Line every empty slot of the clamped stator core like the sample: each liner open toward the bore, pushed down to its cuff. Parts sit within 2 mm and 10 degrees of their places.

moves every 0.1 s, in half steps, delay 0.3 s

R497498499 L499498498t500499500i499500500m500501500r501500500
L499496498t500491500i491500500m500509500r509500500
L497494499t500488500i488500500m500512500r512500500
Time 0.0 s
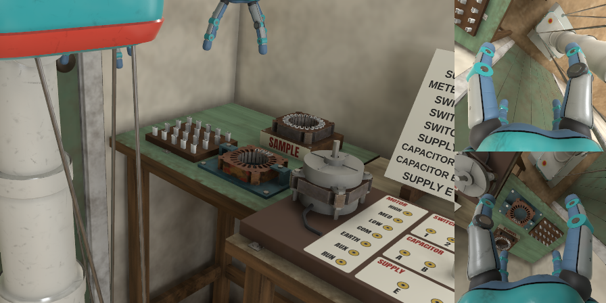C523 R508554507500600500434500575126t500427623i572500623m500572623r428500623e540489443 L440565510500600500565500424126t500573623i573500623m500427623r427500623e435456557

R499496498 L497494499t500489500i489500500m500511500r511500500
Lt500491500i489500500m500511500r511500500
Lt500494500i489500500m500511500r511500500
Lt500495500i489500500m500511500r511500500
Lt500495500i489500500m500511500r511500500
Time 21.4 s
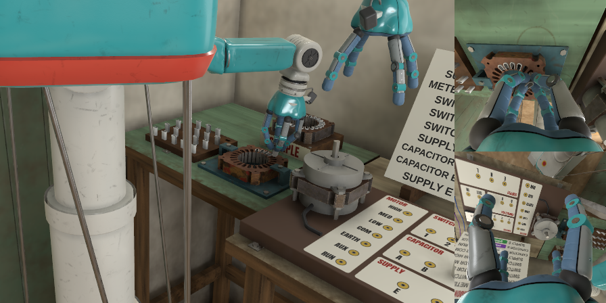C523 R558554444500600500472500596126t500427623i572500623m500572623r428500623e561489373 L535615528486599500599514503010t500511624i509500623m500488624r492500623e478553496

L490504498499506484500t500476483i469501475m501533475r529501477
L496502498i469501474m501532475
L500504500m501532476r527501478
L500508500m501532476
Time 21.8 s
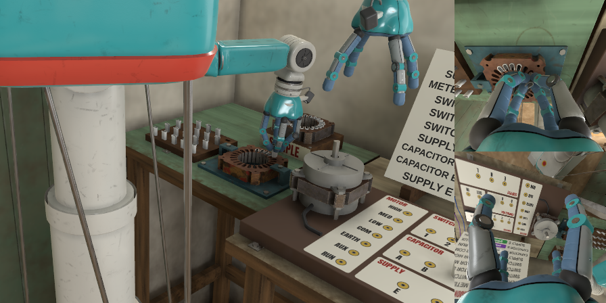C523 R558554444500600500472500596126t500427623i572500623m500572623r428500623e561489373 L535615528493600500600507500008t500510624i509500623m500488624r493500623e474555495

L496512501m501532476
L494516500
L493520498
L493524498
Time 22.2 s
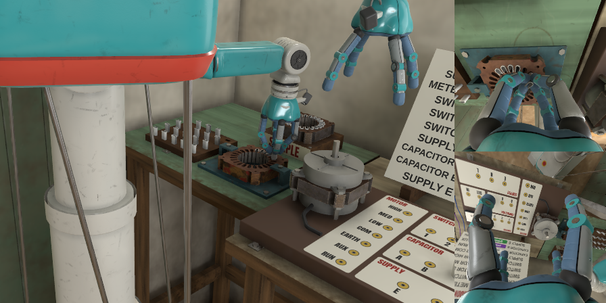C523 R558554444500600500472500596126t500427623i572500623m500572623r428500623e561489373 L535617528496600500600504499007t500509623i508500623m500489624r494500622e473555494

L493522498
Li470501475m501532476r526501479
Li470500476m500532475r528500477
hold
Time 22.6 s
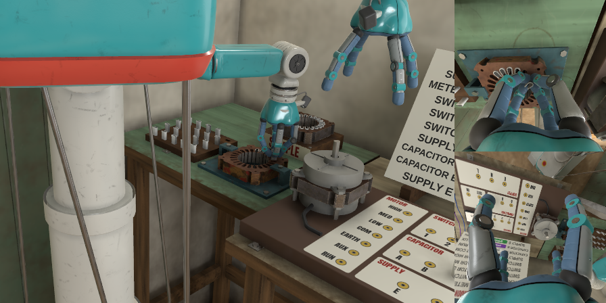C523 R557554444500600500472500596126t500427623i572500623m500572623r428500623e561489373 L534619528497600500600503499007t500509623i508500623m500489624r494500622e473555494

hold
hold
hold
L496504498t500488493i483500490m500518490r516500490
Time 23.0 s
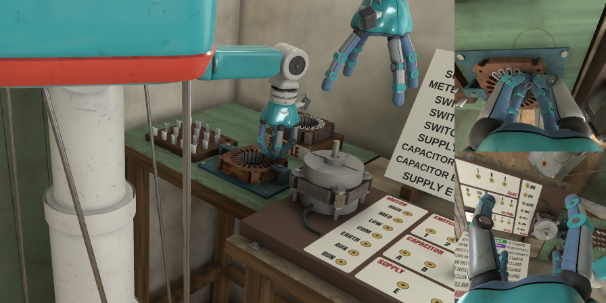C523 R557554444500600500472500596126t500427623i572500623m500572623r428500623e561489373 L534620528497600500600503499007t500509623i508500623m500489623r494500622e473555494

L497498500t500499500i499500500m500501500r501500500
L499496501t500501500i501500500m500499500r499500500
L497494500t500502500i502500500m500498500r498500500
L497482500501500499500t500503499i503500499m500497499r497500499
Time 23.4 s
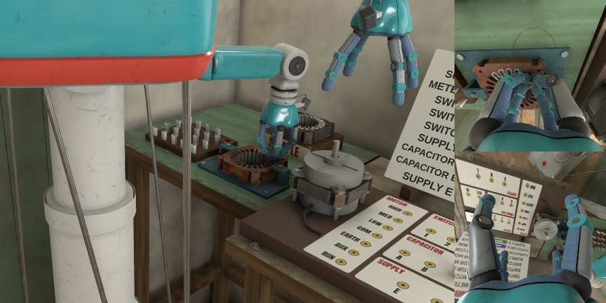C523 R557554444500600500472500596126t500427623i572500623m500572623r428500623e561489373 L534620528497600500600503499007t500509623i509500623m500489624r494500622e473555494

L499468501502498496500t500504499i505500499m500496499r494500499
L499466501503496494500t500504499r493500500
L497476500503498494500t500495500i496500501m500506500r502500501
L499486499500520497500t500495500i497500501m500505500r502500501
